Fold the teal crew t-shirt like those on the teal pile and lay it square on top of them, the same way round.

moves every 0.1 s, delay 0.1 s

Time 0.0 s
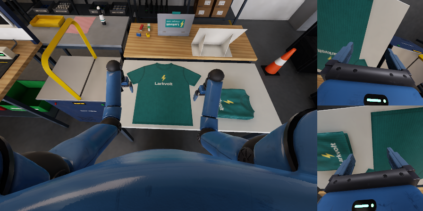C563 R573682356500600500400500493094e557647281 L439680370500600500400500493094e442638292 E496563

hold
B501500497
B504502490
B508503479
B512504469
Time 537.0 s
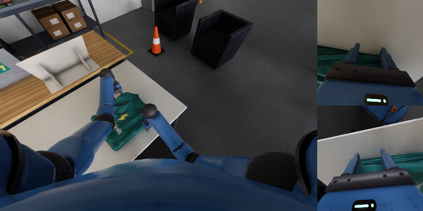C560 R487691319499600501429499430060e539651261 L420692381500600500572500569060e434634302 E500560

R505496495501500501500 L495495504
R504496496 L495495503
R503495497 L496495502
R503495498501500500500 L498495501
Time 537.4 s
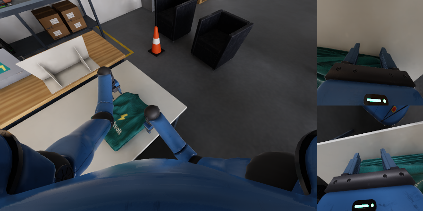C560 R489689317497600502429500430060e541652258 L418690382500600500572500570060e433632304 E500560

R502496499 L498496500
R501496500 L498496500
R501496500 L499496500
hold
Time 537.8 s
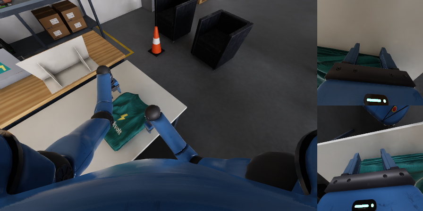C560 R489688316497600503429500430060e542652257 L417689383500600500572500570060e433631304 E500560

hold
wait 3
R501499501
R501499501500500501500
hold
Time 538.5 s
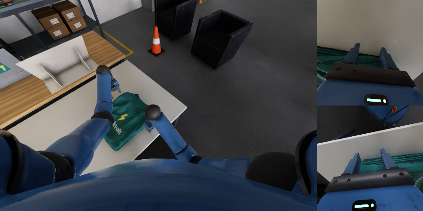C560 R490687317497600503429500430060e542652257 L417688383500600500572500570060e433631304 E500560

hold
R500498500501500500470 L500496500500500500470
R500495500502500501500 L501492499
R499494500 L501489499
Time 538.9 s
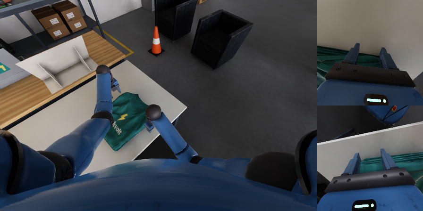C560 R490687317496600504429500430057e542652257 L417687383500600500572500570060e433631304 E500560

R499494501501500501500 L502489499
R498493503501500501500 L503489499
R497492504501500501500 L504490498500499500500
R496492505501500501500 L505490497
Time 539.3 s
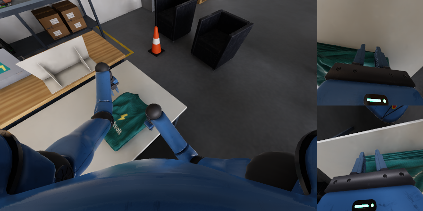C560 R489684318495600505429500430030e542652257 L418682382500600500572500570030e433632304 E500560

R495492508 L508490495
R489492517 L516490489
R484492525499500499500 L524491483
R484495525498500498500 L524495483
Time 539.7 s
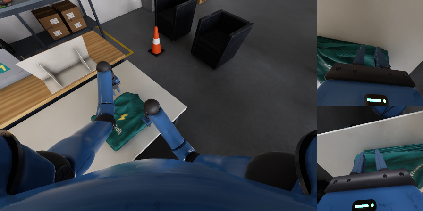C560 R485680324494600506429500430030e538651262 L424678379500600500571500570030e435634302 E500560

R486499520498500498500 L520499485
R489503515499500498500 L515503488
R492506512498500498500 L511507491
R494508507498500498500 L508509494
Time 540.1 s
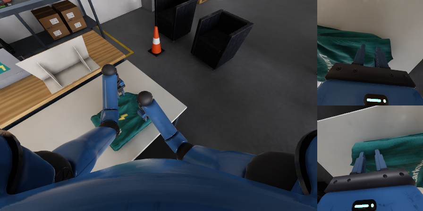C560 R480681332498600503429500430030e530647271 L432678372500600500571500570030e439639295 E500560

R497509504498500498500 L504509496
R499506502 L501506498
hold
hold
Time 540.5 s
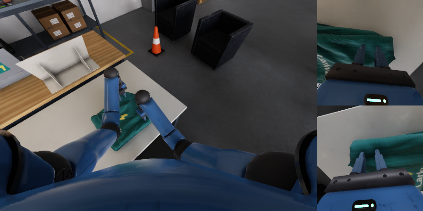C560 R478684334500600500429500430030e528645274 L434682371500600500571500570030e440640293 E500560

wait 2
R500501500 L500500500
R500502500 L500501500
R500502499
R500502499
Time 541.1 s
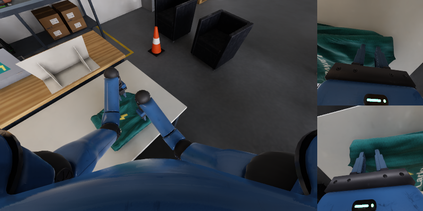C560 R478684334500600500429500430030e528645274 L434682371500600500571500570030e440640293 E500560

R500502500 L501501500
R500502500
L500500499
R500502500
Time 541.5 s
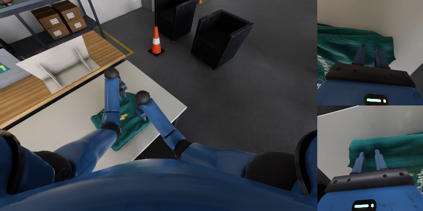C560 R478685334500600500429500430030e528645274 L434682371500600500571500570030e440640293 E500560

L500501500
R500502500
hold
L500501500
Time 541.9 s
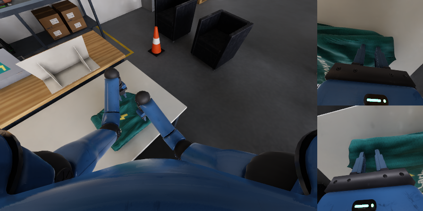C560 R478686334500600500429500430030e528646274 L434683371500600500571500570030e440640293 E500560

hold
R500501500 L500502500
hold
L500501500
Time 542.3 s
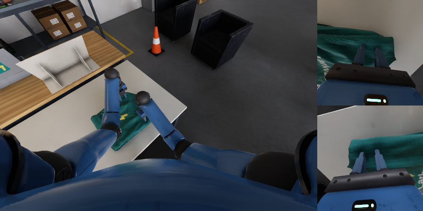C560 R478686334500600500429500430030e528646274 L434683371500600500571500570030e440640293 E500560

L500501500
hold
L500501499
hold
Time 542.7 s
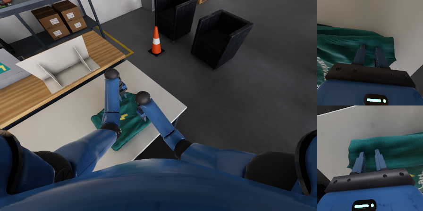C560 R478686334500600500429500430030e528646274 L434684371500600500571500570030e440640293 E500560

L500500500
hold
R500501500
L500500500
L500501500
R500501499
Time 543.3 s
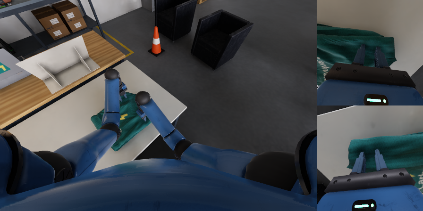C560 R478686334500600500429500430030e528646274 L434684371500600500571500570030e440640293 E500560

L500501500
R500501500
L500501500
R500502500
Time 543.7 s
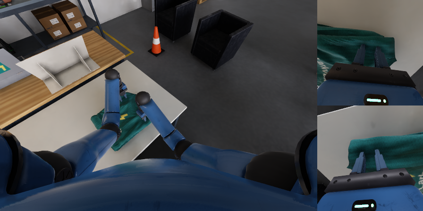C560 R478686334500600500429500430030e528646274 L434684371500600500571500570030e440640292 E500560

hold
R500501500 L500501500
hold
L500501500
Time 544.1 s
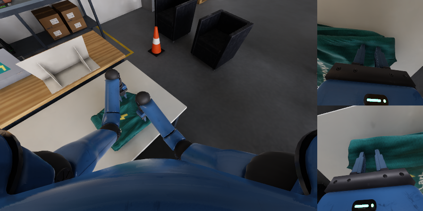C560 R478686334500600500429500430030e528646274 L434685371500600500571500570030e440640293 E500560

hold
L500501500
hold
hold
R500502500 L500501500
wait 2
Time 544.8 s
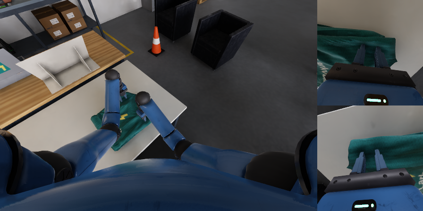C560 R478687334500600500429500430030e528646274 L434685371500600500571500570030e440641292 E500560

L500501500
hold
R500501500 L500501500
L500501500
hold
L500501500
hold
L500501500
R500502500
L500502500
hold
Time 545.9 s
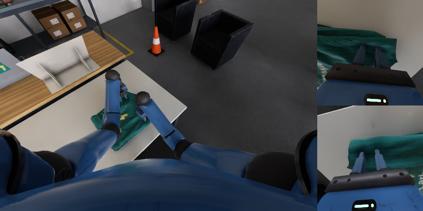C560 R478687334500600500429500430030e528646274 L434686371500600500571500570030e440641292 E500560

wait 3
R500501500
R499501501 L500501499
L501501499
R498501502 L502501498
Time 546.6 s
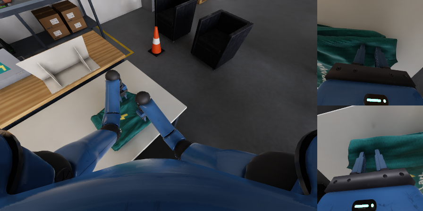C560 R478687334500600500429500430030e528646274 L434686371500600500571500570030e440641292 E500560

R497501503 L502501498
R497501503 L502501498
R497501503 L502501498
R497501503 L502502498
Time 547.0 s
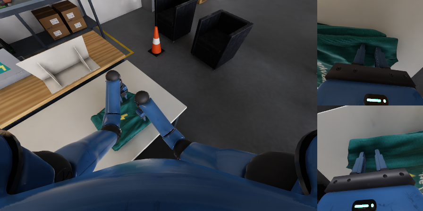C560 R477687335500600500429500430030e527645275 L434686370500600501571500570030e441641292 E500560

R497501503 L502502498
R497501504 L502501498
R497501503 L502501498
R497501503 L502502498
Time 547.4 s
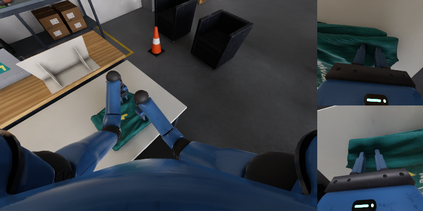C560 R476687336500600500429500430030e527644276 L435686369500600501571500570030e441642291 E500560

L502502498
R498501502 L502502498
hold
hold
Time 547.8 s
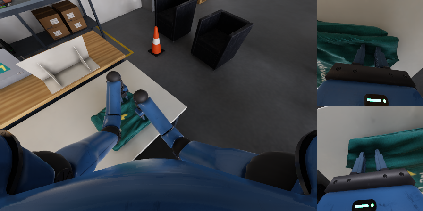C560 R476687336500600500429500430030e526644277 L436686369500600501571500570030e441642290 E500560

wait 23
L501497500499501500510
L500492500
L500490500
L499489501
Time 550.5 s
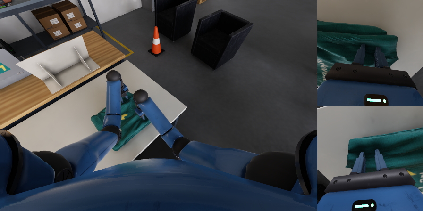C560 R476687336500600500429500430030e526644277 L436685369500600500572500570031e441642291 E500560

L498490502
L496492502
L493493504
L490493506
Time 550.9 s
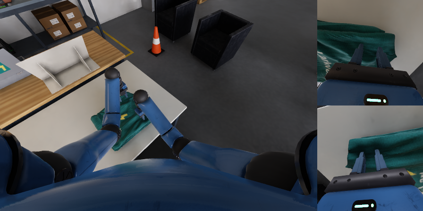C560 R476687336500600500429500430030e526644277 L435680369500600500572500570040e441641292 E500560

L488495508
L487497508
L487499509
L487501509
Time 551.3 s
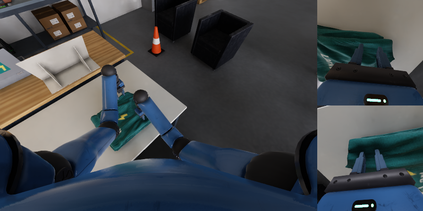C560 R476687336500600500429500430030e526644277 L430678372500600500572500570040e439639295 E500560

L487503509
L488505510500500500500
L490507507
L492508505
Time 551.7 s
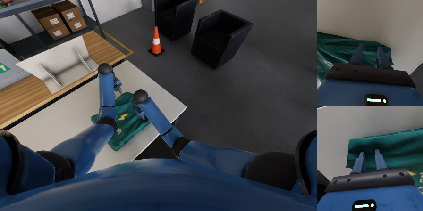C560 R476687336500600500429500430030e526644277 L424679376500600499572501570040e436636299 E500560

L496511502
L498513500
L499512499
L500509499
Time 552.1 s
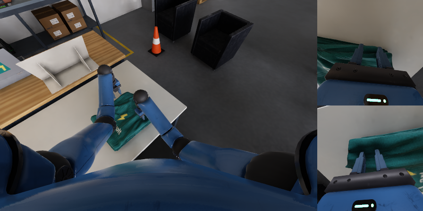C560 R476687336500600500429500430030e526644277 L422684377500600499572501570040e435635300 E500560

L503506496
L506503494
L508501492
L509501491
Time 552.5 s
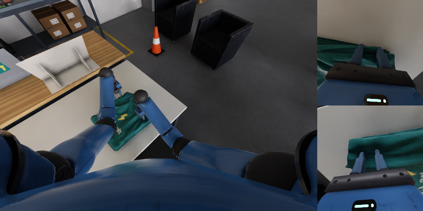C560 R476687336500600500429500430030e526644277 L423687376500600500572500570040e436637297 E500560

L505501494
hold
L500501500
hold
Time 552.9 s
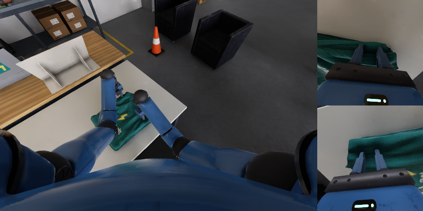C560 R476687336500600500429500430030e526644277 L426687373500600500572500570040e437639295 E500560

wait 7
L500501500
L500502500
L500503500
hold
L500503500
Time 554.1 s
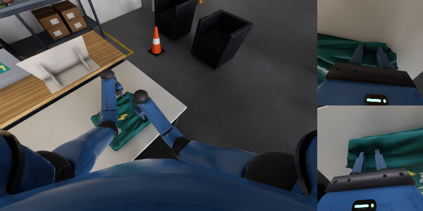C560 R476687336500600500429500430030e526644277 L426687374500600500572500570040e437639295 E500560

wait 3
L500502499
hold
L501503499
L502503498
L502502497499500500500
L502503497
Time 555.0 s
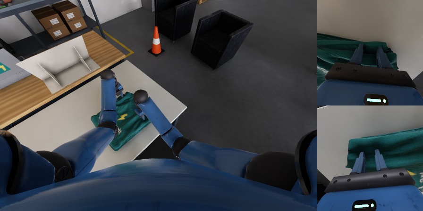C560 R476687336500600500429500430030e526644277 L426687373500600500572500570040e437639295 E500560

L503503497
L504502497
L504503496
L503503496
